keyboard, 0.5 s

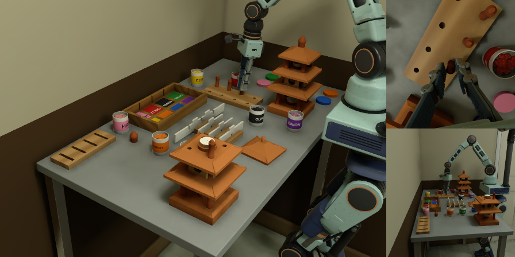R 212 688 1522, -9 100 -3, -24 1 97, 22. Base. Camera 748, 2 51 86, 100 -4 0

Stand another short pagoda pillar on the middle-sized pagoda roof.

> f1 x12
